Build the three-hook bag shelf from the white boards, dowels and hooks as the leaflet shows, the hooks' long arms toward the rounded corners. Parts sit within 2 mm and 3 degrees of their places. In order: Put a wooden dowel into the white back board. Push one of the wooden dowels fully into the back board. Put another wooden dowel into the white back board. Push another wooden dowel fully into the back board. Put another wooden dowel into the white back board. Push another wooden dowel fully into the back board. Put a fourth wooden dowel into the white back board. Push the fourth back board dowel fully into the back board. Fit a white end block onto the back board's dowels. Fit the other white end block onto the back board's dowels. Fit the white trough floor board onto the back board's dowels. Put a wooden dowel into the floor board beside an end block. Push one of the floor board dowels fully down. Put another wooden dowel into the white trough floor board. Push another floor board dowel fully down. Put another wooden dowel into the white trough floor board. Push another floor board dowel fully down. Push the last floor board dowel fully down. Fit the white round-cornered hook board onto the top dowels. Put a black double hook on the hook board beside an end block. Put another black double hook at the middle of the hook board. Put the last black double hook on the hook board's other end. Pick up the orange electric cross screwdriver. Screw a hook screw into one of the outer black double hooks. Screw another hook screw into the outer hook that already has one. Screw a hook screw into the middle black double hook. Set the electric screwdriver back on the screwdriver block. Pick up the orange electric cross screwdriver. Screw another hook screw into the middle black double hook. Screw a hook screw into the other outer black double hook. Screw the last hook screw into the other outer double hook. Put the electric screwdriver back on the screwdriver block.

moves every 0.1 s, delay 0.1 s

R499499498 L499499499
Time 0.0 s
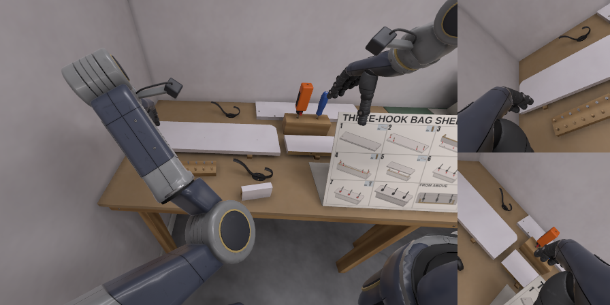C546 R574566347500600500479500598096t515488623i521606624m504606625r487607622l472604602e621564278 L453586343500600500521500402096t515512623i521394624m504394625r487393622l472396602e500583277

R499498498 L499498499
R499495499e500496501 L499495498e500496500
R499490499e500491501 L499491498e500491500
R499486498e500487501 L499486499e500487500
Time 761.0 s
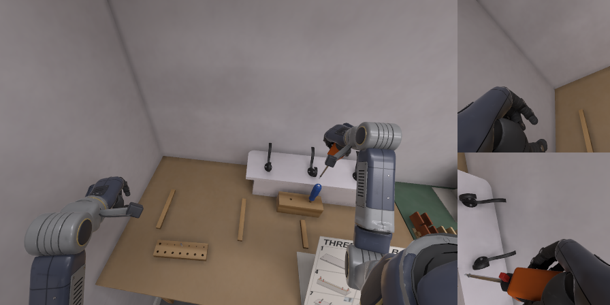C546 R600621366547585522461498592035t505519624i522568625m505571625r487568622l474567609e583626274 L430625317495597526520526406013t515473624i515433626m506457574r490459566l478461560e432636223

R547516516503505496500
R546518516503505495500
R545519515502506495500
R544518515502506495500
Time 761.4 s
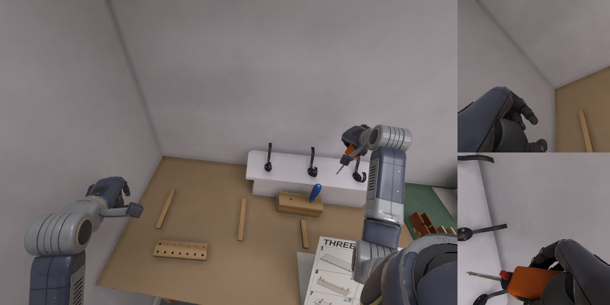C546 R622628374554582520469498595036t507520624i522569625m505571625r487568622l473567609e587623275 L430625317495597526520526406013t515473624i515433626m506457574r490459566l478461560e432636223

R541517515502505496500
R536515513502504496500
R526510509502503497500
R516505505502502498500
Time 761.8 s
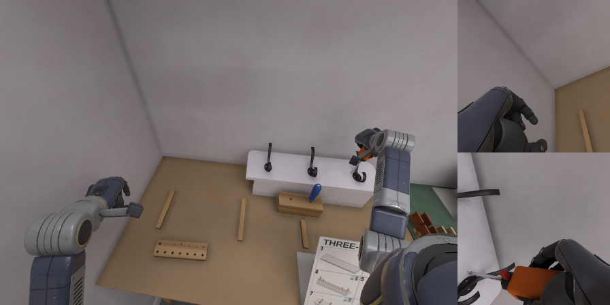C546 R641637380560578516477497597036t507520624i522570625m505571625r487567622l473567609e590619279 L430625317495597526520526406013t515473624i515433626m506457574r490459566l478461560e432636223

R506501502
hold
Rt508539487i499478493m500488496
hold
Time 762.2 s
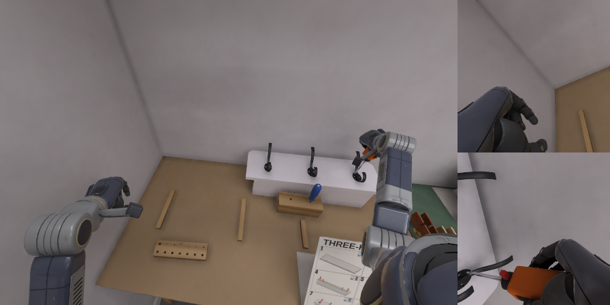C546 R646639382561577516479496598036t507520624i522570625m505571625r487567622l473567609e591617280 L430625317495597526520526406013t515473624i515433626m506457574r490459566l478461560e432636223

hold
R499498499
R499492499
R499482499
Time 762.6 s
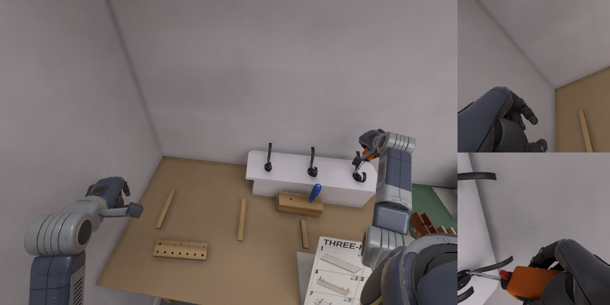C546 R646639382561577516479496598036t508520624i523569625m505571625r487567622l473567609e591617280 L430625317495597525520526406013t515473624i515433626m506457574r490459566l478461560e432636223

R498475498e507493503
R498473498e508492503
R499474498
R499475498
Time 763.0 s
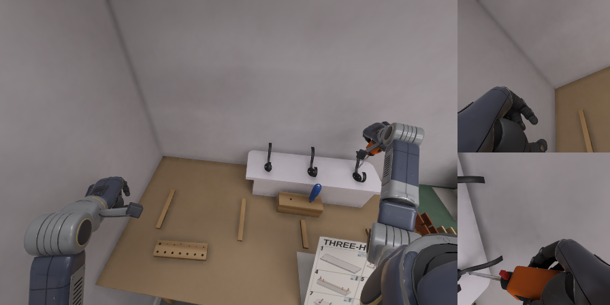C546 R645629383561577517478496598036t508520624i523569625m505571625r487567622l473567609e594615281 L430625317495597525520526406013t515473624i515433626m506457574r490459566l478461560e432636223

R499482498
hold
hold
hold
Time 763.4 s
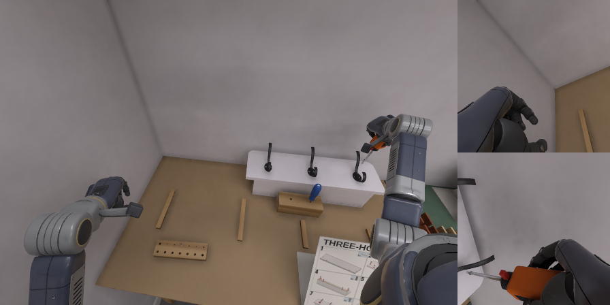C546 R646624382561577517479496598036t508520624i523569625m505571625r487567622l473567609e595612283 L430625317495597525520526406013t515473624i515433626m506457574r490459566l478461560e432636223

hold
hold
R497497497
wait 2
Rt509539487i497478492
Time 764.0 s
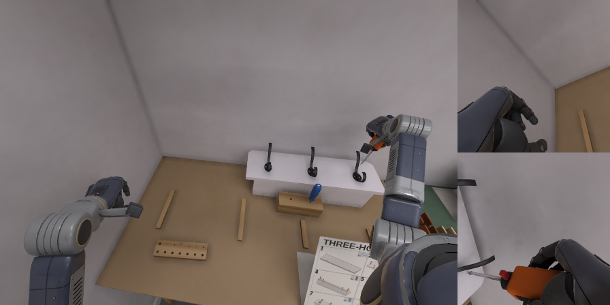C546 R645624382561577517478496598036t508520624i523569625m505571625r487567622l473567609e595613283 L430625317495597525520526406013t515473624i515433626m506457574r490459566l478461560e432636223

hold
hold
R498504498499499500500
R498512497
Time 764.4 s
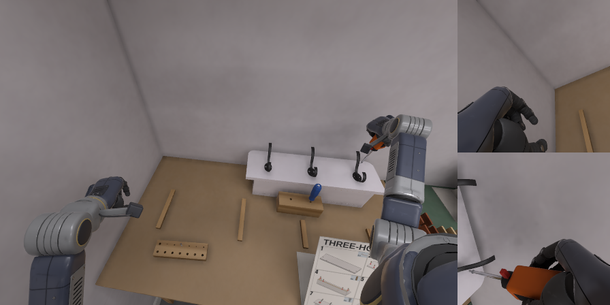C546 R645624382561577516479496598036t510519624i521570625m505571625r487566622l473567609e595613283 L430625317495597525520526406013t515473624i515433626m506457574r490459566l478461560e432636223

R499520497498498500500t506539486r500498499
R500523497498497499500
R499521497498497500500
R499515497498497500500t506539487r501496499
